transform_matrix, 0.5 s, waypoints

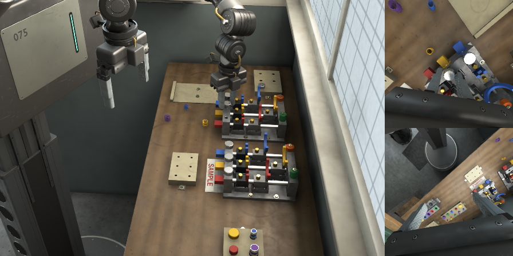R 312 42 406, 0 0 -100, 0 100 0, 110. L 323 506 87, 0 0 -100, 45 89 0, 33. Base. Camera 875 -576 964, -42 65 -63, 84 54 0
right matrix: -1.000 -0.003 0.003 0.312 -0.003 1.000 0.003 0.042 -0.003 0.003 -1.000 0.406; gripper: 0.110
left matrix: -0.894 0.447 0.000 0.323 0.447 0.894 -0.004 0.506 -0.001 -0.003 -1.000 0.087; gripper: 0.033
base: 0.000 0.000 0.000

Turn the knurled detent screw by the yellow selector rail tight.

left matrix: -0.782 -0.623 -0.001 0.322 -0.623 0.782 -0.003 0.507 0.003 -0.002 -1.000 0.087
